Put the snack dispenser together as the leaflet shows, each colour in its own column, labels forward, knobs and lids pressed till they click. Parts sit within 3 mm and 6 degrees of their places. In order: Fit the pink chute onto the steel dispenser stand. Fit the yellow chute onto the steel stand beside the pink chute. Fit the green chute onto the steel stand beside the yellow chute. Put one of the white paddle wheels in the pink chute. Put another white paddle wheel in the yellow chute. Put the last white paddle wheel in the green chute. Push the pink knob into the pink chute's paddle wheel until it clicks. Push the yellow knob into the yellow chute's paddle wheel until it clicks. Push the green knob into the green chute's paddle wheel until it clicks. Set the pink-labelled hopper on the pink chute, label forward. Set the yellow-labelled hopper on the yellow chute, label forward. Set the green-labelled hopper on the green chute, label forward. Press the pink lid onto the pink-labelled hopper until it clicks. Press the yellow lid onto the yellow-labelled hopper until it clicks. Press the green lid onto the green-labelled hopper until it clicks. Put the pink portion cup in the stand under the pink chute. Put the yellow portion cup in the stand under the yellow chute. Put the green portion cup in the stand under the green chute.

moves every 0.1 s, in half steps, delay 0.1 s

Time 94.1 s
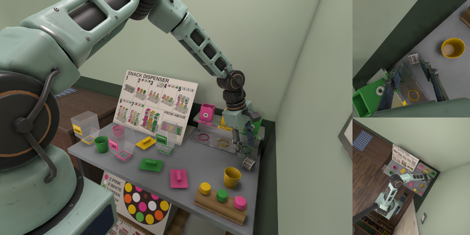C528 R572603387538592496427528438060e478485370

R510554497496500502500
R510566497496498502500
R508550499
R504528498
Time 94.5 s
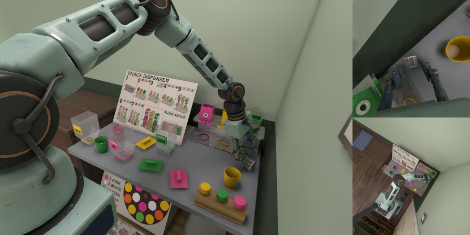C528 R574614387537593494427525436060e482494372

R502510498
hold
R500500502
hold
R500500500500500500460
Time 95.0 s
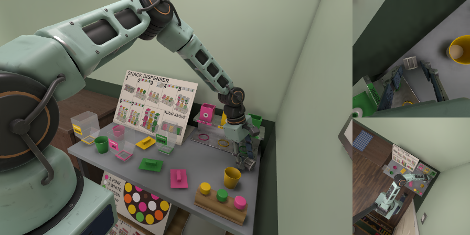C528 R574615387537593495427526436060e483495372

R500500500500500500460
R500500500500500500460
R500500500500500500460
R500500500500500500490
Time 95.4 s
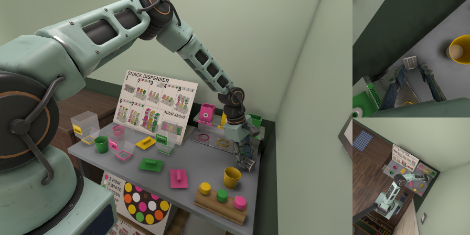C528 R574615387537593494427526436043e483495372

R500500500500500500490
R500496500500500500490
R500476500500496500500
R500452500498488500500
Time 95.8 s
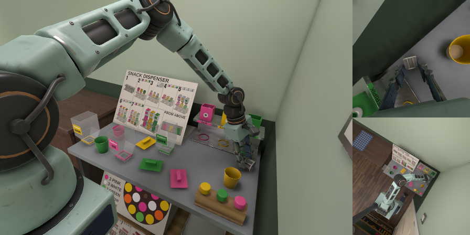C528 R575613387538593495428526436042e483493372

R500430500494468499500
R500414502492450499500
R500408500490444499500
R502408502490440499500
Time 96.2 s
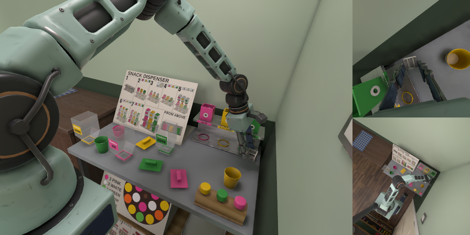C528 R574596387540592503453523415042e482476363

R501410506490438499500
R501412506490438501500
R503414510490438501500
R506424515490440499500
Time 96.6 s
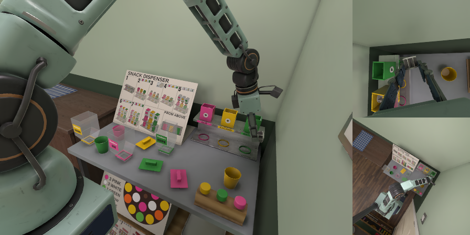C528 R575578388537592513492518402042e485462347

R511438525492438499500
R514454534492438499500
R519470544492438499500
R520482553490438499500
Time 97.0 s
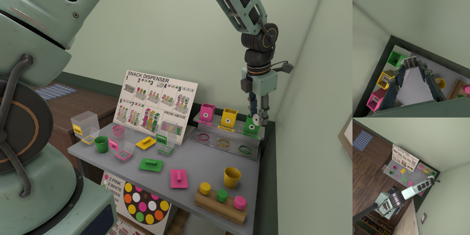C528 R578565395529593524542510410042e492459338

R522488555490436499500
R520492553492438499500
R517500544494442497500
R512514536494448497500
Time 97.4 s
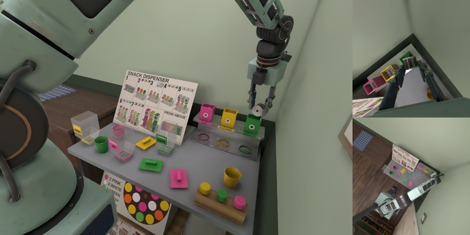C528 R582563405519594528575504434042e503468338

R508524521496460500500
R503524510496472500500
R500514504
R500504502500496498500
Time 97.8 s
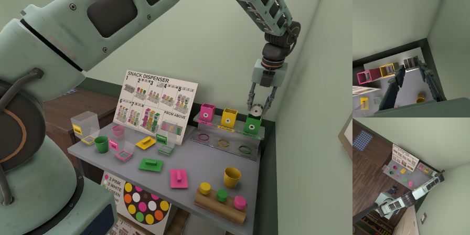C528 R583567409512595528590502456042e508475339

R500500500
hold
hold
R500502498498502502500
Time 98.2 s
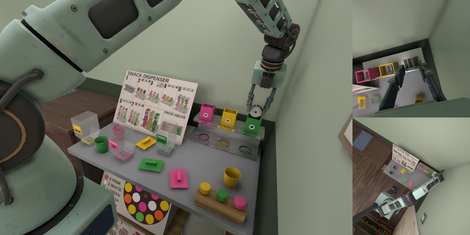C528 R583567409512595529590501457042e508474339

R500502496
R500504496496502502500
R500504496496502502500
R500508498
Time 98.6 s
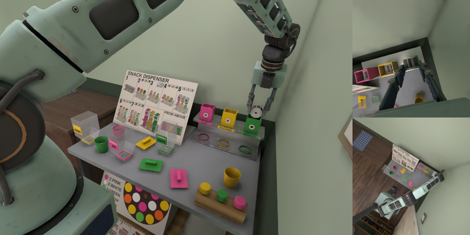C528 R583568409511596526589501455042e508476340

R500510500
R500510500
R500510500
R500512500
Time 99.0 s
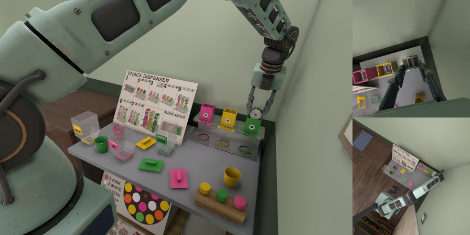C528 R583571409511596526589501455042e508477340

R500512500
R500512500
R500510500
R500506500
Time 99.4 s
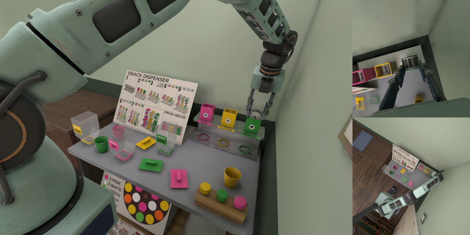C528 R583573409511596526589501455042e509478341

hold
hold
R500500500500500500516
hold
hold
